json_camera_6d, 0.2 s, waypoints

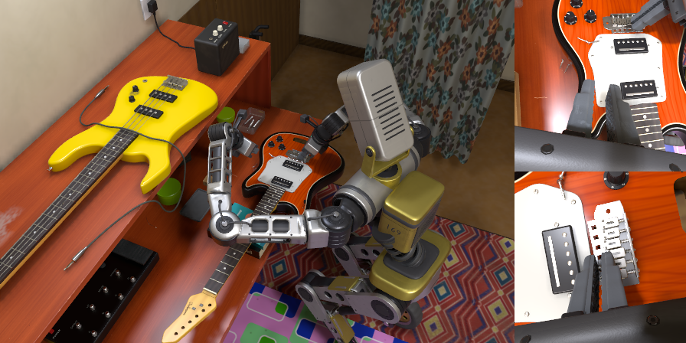R 162 -58 1811, -43 47 77, 44 -63 63, 5. L -15 -75 1656, 44 18 88, 73 50 -47, 14. Base. Camera 1368, -3 -68 -73
{"right": {"position": [0.162, -0.058, 1.811], "rotation": [-0.789, -0.612, -0.061, 0.442, -0.633, 0.635], "gripper": 0.005}, "left": {"position": [-0.015, -0.075, 1.656], "rotation": [0.519, -0.849, -0.092, 0.731, 0.498, -0.467], "gripper": 0.014}, "base": [0.000, 0.000, 0.000]}

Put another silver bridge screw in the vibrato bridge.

{"right": {"position": [0.162, -0.057, 1.811], "rotation": [-0.789, -0.612, -0.054, 0.443, -0.629, 0.639], "gripper": 0.014}, "left": {"position": [-0.016, -0.075, 1.656], "rotation": [0.532, -0.842, -0.091, 0.723, 0.508, -0.468], "gripper": 0.014}, "base": [0.001, 0.000, 0.001]}
